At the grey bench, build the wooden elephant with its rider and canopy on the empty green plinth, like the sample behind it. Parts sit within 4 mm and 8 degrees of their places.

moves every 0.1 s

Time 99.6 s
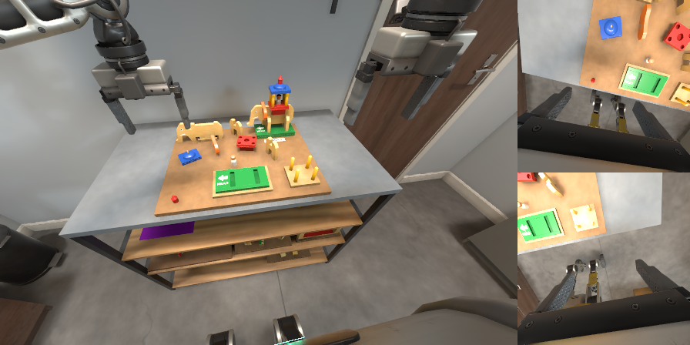C547 R559544321500600500598500518110e612491272 L447558334500600500598500518110e404514277 E490547

hold
B500500497
B502500489
B504500477
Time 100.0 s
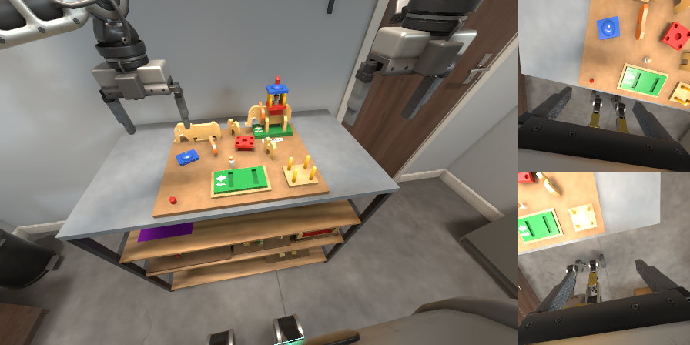C547 R559544322500600500598500518110e612491273 L447558334500600500598500518110e404514276 E490547

L501500501 B505500465
R501500500 B506500454
L502500500 B508499444
R501500499 B510499436
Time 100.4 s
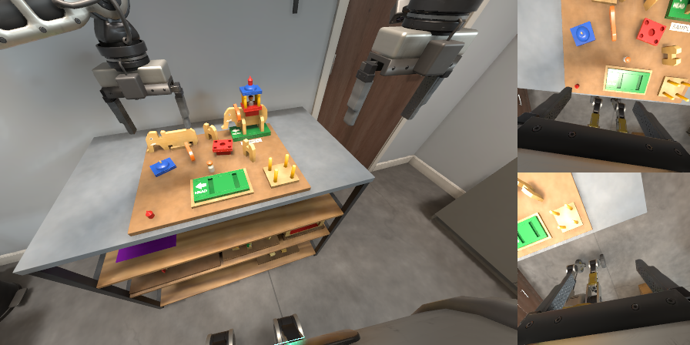C547 R559544321500600500598500518110e611491274 L448558334500600500598500518110e403514275 E490547

B510499430
B511500425
B511500421
R501500500 B512499420
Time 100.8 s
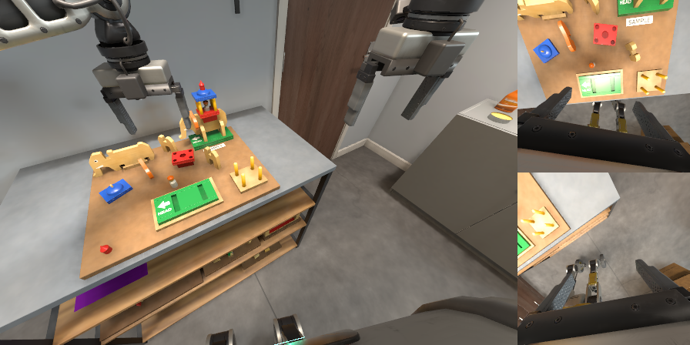C547 R560544321500600500598500518110e612491272 L448558334500600500598500518110e405514278 E490547

B511499421
B511499423
B511499426
B510499432
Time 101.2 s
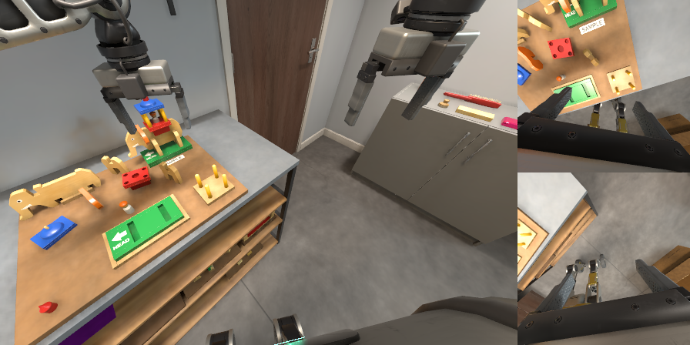C547 R560544321500600500598500518110e611492274 L448558334500600500598500518110e403514274 E490547

R499500501 B509500439
B507500448
B506500458
B504500469
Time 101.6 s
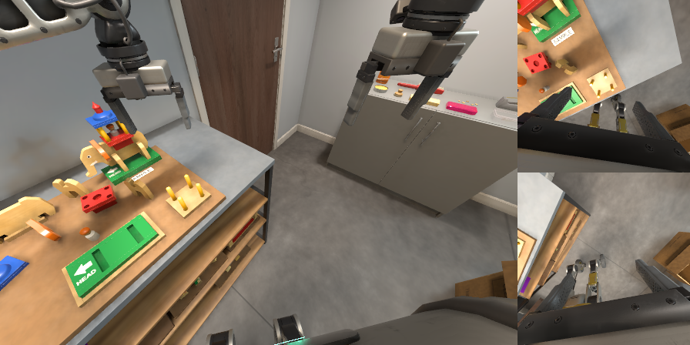C547 R560544321500600500598500518110e612491273 L448558334500600500598500518110e404514276 E490547

L499500500 B503500480
R499500500
L498500499
hold
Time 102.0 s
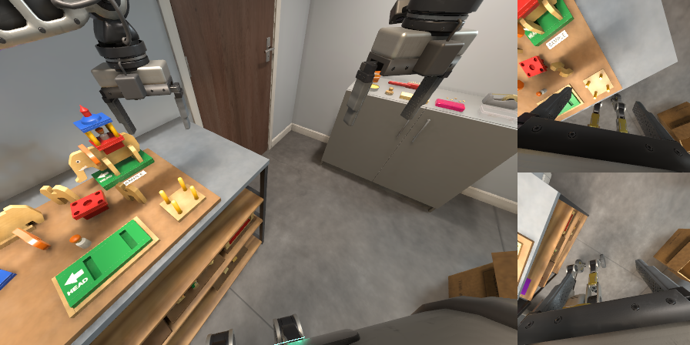C547 R559544321500600500598500518110e612491272 L447558334500600500598500518110e405514277 E490547

R499500500
hold
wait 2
E508500
E530499
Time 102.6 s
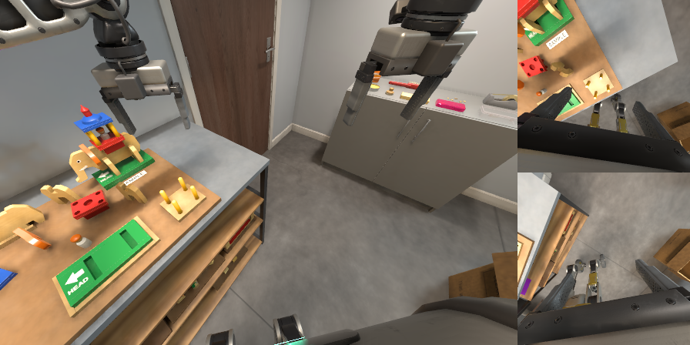C547 R560544321500600500598500518110e612491272 L448558335500600500598500518110e405514278 E490547

E562498
E596497
E623496
E637496
